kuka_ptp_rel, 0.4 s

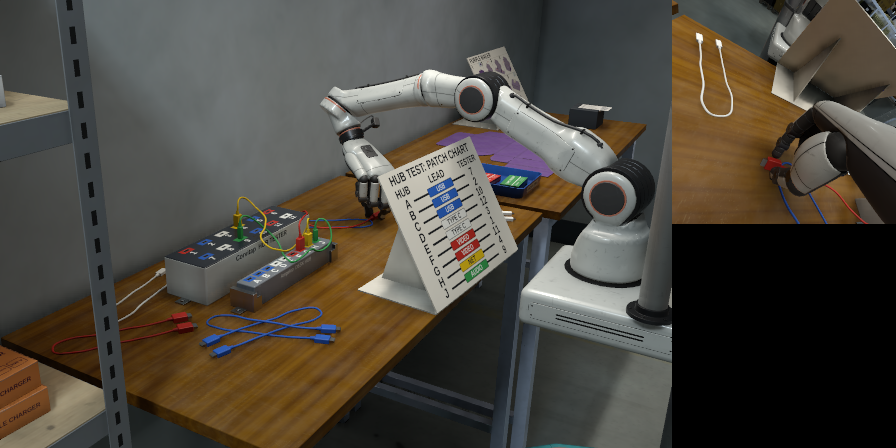R joints 6 58 48 -46 140 139, 655 -54 906, 2 0 -100, -94 33 -2, 5, tips 21 42 177, 33 76 177, 7 62 106, -14 57 94, -30 55 85. Torso joints 504. Base. Camera -224 1517 1560, 50 -79 -36, -84 -54 1

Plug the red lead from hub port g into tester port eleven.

PTP_REL {A1 -0.01, A2 -0.48, A3 0.92, A4 1.13, A5 -1.87, A6 1.30}
GRIP(2.1)
SET_index({index_x -1.8, index_y -2.4, index_z -1.1})
